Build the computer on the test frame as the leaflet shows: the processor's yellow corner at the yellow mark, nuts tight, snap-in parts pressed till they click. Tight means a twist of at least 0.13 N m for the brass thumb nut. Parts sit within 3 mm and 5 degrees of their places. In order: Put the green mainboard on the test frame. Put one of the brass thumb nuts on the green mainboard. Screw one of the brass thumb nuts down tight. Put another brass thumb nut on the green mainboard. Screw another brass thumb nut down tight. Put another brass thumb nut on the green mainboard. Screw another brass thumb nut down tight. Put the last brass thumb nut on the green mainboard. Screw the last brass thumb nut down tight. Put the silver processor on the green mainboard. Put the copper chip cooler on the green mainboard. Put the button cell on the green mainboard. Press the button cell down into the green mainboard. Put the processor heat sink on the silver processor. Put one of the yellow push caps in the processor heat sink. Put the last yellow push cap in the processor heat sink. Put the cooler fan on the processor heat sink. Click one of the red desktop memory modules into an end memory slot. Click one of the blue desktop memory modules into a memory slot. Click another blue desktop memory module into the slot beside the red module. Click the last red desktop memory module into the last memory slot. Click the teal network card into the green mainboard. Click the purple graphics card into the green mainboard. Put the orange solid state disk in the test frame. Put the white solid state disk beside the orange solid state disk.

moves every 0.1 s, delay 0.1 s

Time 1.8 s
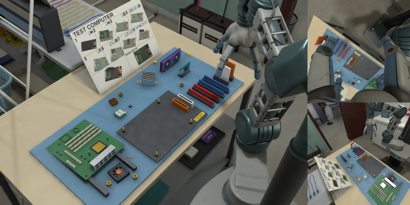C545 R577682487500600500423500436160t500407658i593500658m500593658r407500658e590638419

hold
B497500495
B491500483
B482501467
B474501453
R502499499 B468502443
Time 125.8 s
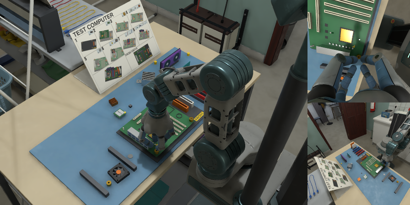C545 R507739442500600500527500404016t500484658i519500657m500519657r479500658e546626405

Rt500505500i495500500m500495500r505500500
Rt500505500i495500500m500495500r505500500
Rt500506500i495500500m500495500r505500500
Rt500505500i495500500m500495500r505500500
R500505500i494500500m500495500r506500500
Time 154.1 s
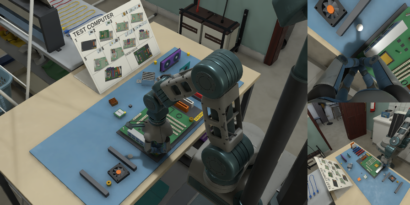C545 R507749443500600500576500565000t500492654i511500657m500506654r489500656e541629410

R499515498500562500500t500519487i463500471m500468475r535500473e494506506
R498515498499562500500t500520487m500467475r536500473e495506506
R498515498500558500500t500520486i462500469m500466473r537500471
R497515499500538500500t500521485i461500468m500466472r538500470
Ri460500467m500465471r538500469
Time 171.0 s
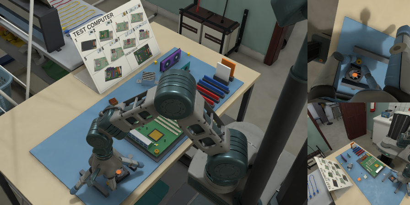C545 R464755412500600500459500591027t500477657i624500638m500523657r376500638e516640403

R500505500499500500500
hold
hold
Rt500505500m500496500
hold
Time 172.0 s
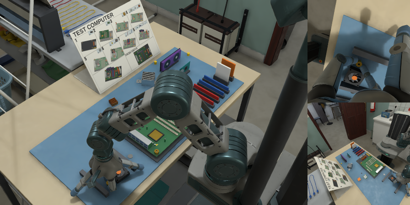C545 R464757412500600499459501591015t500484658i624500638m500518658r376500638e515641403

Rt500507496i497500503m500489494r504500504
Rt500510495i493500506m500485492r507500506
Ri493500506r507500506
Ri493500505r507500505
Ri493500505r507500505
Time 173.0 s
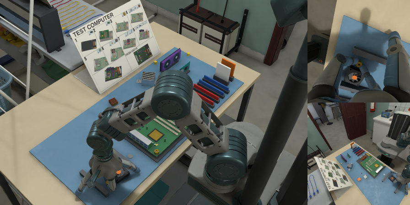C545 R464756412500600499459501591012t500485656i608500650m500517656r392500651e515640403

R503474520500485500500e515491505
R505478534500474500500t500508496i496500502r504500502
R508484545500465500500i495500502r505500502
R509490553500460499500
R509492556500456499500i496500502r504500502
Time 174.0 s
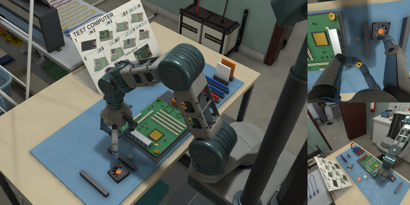C545 R472741456500600499400500497012t500485656i597500656m500517656r403500656e520634423

R506507533501473500500
R503513521501483500500
R501515510501492500500
R501509503
R500503500
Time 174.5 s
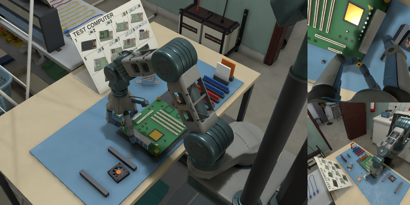C545 R474745472501600500410501456012t500485656i597500656m500517656r403500656e517637433

R500500500500500500500
R500500499
hold
R500503500500500501500
R501507500499500502500
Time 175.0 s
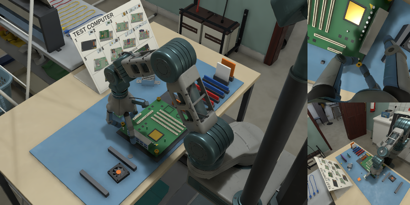C545 R474746472501600500411501455012t500485656i597500656m500517656r403500656e517637433

R501509500
R500507500
R500504500
hold
hold
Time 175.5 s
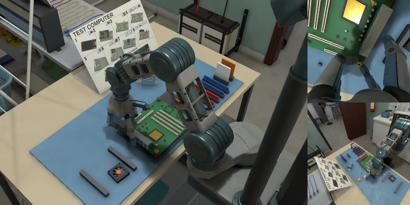C545 R474750472499600499411499455012t500485656i597500656m500517656r403500656e516638435

hold
R500502500
R500504500
R500504500
hold
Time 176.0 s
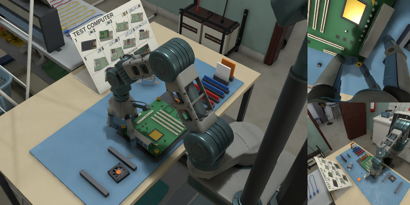C545 R474751472499600499411499455012t500485656i597500656m500517656r403500656e516639435

hold
Rt500506498m500490495
Rt500502499m500496498
Rt500499500m500501500
Rt500497500m500503500
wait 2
R500499500t500498500i506500497r494500497
R500494500t500497500i515500491r485500492
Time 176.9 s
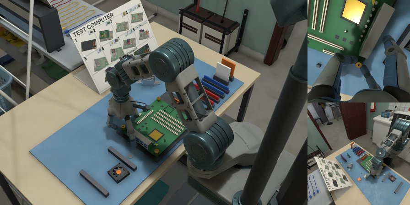C545 R474751471499600499411499455018t500482657i597500656m500520656r403500656e515639435

R500488500i520500487m500501501r480500487
R500486501t500498501i517500489m500502501r482500488
R500487501i513500491r489500491
R500492500i508500494r492500494
hold
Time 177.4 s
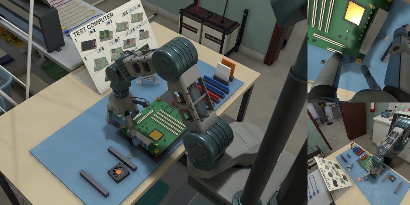C545 R474745471499600499411499455023t500479658i621500641m500521657r380500642e517637433

Rr497500497
Ri501500498
Rt500499500r499500499
Rt500490503i497500503m500511504r504500503
Rt500466507i487500510m500534507r513500510
Rt500447504i477500516m500557504r523500516
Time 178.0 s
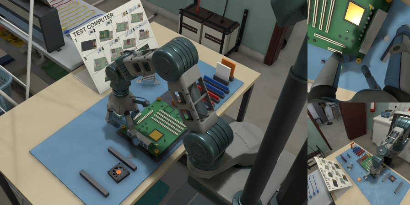C545 R474745471499600499411499455036t500472660i622500640m500527660r379500641e518637433

Rt500445497i475500515m500559497r525500515
Rt500461493i481500510m500542493
Rt500481494
Rr504500502
hold
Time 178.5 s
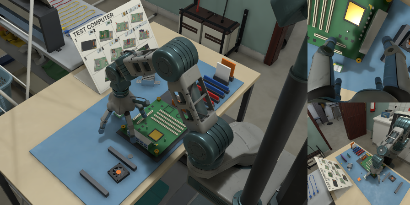C545 R474745471499600499411499455160t500408658i594500657m500592658r405500657e518637433

R500499500t500505500i495500500m500496499r506500500
R500494500500496500500i495500500
R500489500500490500500t500505500i496500500m500496500
R500487500500479500500t500504500i496500500m500495500r505500500
R499488501501468500500t500504500i496500500m500495500r505500500
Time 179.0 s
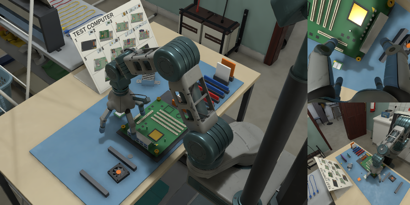C545 R474742471499600499416499446156t500413658i588500658m500588658r412500657e519636432

R500491501501459500500t500504500i496500500r505500500
R500493499500455500500t500504500i496500500m500496500r505500500
R500494500500453500500t500504500i496500500m500495500r505500500
R499495500500453500500t500504500i496500500r505500500e501500498
R499498500501457500500t500504500m500496500r504500500
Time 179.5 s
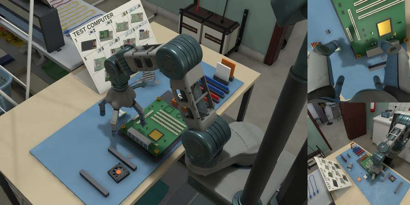C545 R474738472499600499480499402142t500420658i582500658m500581658r420500658e520633432

R500501499501462499500t500504500i497500500m500496500r504500500
R500505500500473499500t500504500i497500500m500496500r504500500
R500509500500484500500t500504500i497500500m500496500r504500500
R500507500500493500500t500504500i497500500m500496500r505500500
Rt500504500i497500500m500496500r505500500
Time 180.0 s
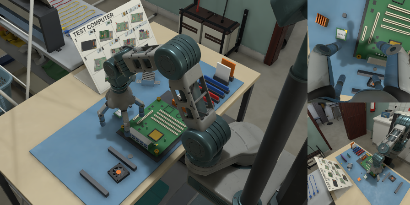C545 R474740471500600500531500405130t500426658i577500658m500575658r426500658e519634432

Rt500504500i497500500m500496500r505500500
Rt500504500i497500500m500496500r505500500
Rt500504500i497500500m500496500r505500500
Rt500504500i497500500m500496500r505500500
Rt500504500i497500500m500495500r505500500
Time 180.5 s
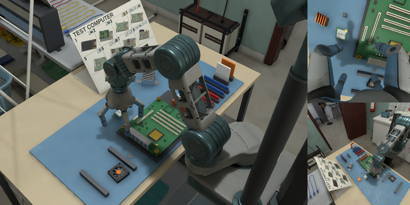C545 R474740471500600500531500405118t500433658i573500658m500569658r433500658e519634432

Rt500504500i497500500m500495500r505500500
Rt500504500i497500500m500495500r505500500
Rt500504500i496500500m500495500r505500500
Rt500504500m500495500r505500500
Rt500505500i496500500m500495500r505500500
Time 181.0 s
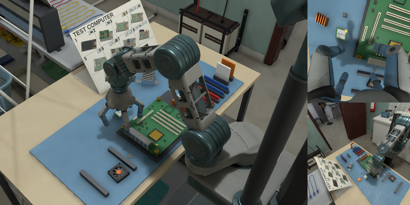C545 R474740471500600500531500405105t500439658i569500658m500562658r440500658e519634432

Rt500505500i496500500m500495500r505500500
Rt500505500m500495500r505500500
Rt500505500i496500500m500495500r505500500
Rt500505500i496500500m500495500r505500500
Rt500505500i496500500m500495500r505500500
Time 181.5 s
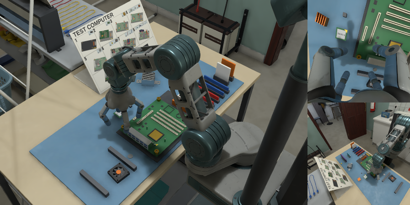C545 R474740471500600500531500405090t500446658i564500658m500555658r447500658e519634432

Rt500505500i496500500m500495500r505500500
Rt500505500i496500500m500495500r505500500
Rt500506500i496500500m500495500r505500500
Rt500506500i496500500m500495500r505500500
Rt500506500i495500500m500495500r505500500
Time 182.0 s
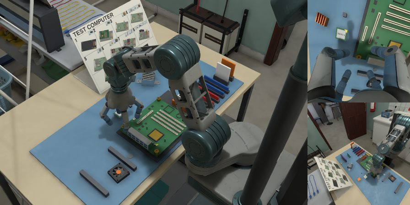C545 R474740471500600500531500405075t500455658i558500658m500548658r454500658e519634432

Rt500506500i495500500m500494500r506500500
Rt500506500i495500500m500494500r506500500
Rt500506500i495500500m500494500r506500500
Rt500506500i495500500m500494500r506500500
Rt500506500i494500500m500494500r505500500
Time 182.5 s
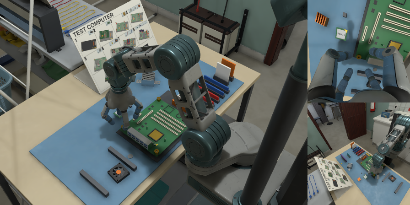C545 R474740471500600500531500405057t500464658i551500658m500540658r463500658e519634432

Rt500506500i494500500m500494500r505500500
Rt500506500i494500500m500494500r505500500
Rt500506500i494500500m500494500r505500500
Rt500506500i494500500m500494500r505500500
Rt500506500i494500500m500494500r505500500
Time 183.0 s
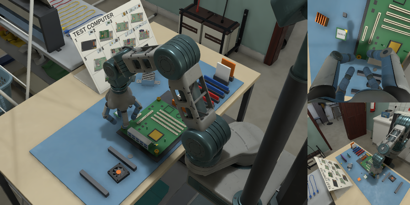C545 R474740471500600500531500405038t500474658i543500658m500531658r470500658e519634432

Rt500506500i494500500m500494500r505500500
Rt500506500i494500500m500494500r505500500
Rt500506500i494500500m500494500r505500500
Rt500506500i494500500m500494500r505500500
Rt500506500i494500500m500494500r505500500
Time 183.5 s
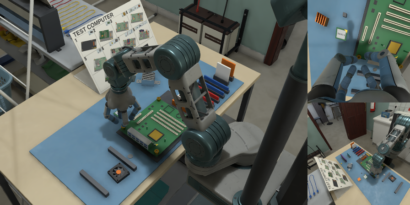C545 R474740471500600500531500405020t500483658i534500658m500522658r477500658e519634432

Rt500506500i494500500m500494500r506500500
Rt500506500i494500500m500494500r506500500
Rt500506500i494500500m500494500r506500500
Ri494500500m500494500r506500500
Rt500503499i494500499m500494499r506500499
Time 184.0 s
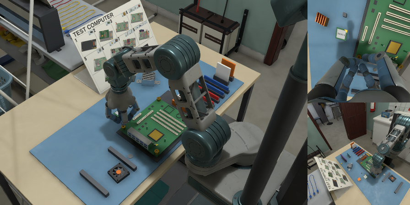C545 R474740471500600500531500405002t500492658i525500658m500514658r485500658e519634432

Ri494500499m500494499r507500499
Ri494500500m500494500r508500499
Ri495500500
R501506500i495500500m500496499r508500498
R501516500i495500500
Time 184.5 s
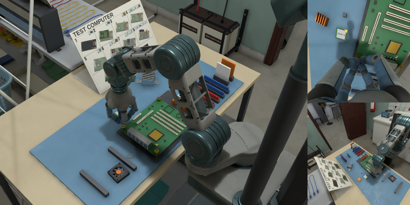C545 R474740471500600500531500405000t500492659i517500658m500509659r487500660e519634432

R501518501500497500500i495500500
R500510501500491501500i494500500
R500502500500487501500t500502499i493500499r507500497
R501500499500485500500i492500499
R500501500500485500500t500504498i494500497m500494497r509500496
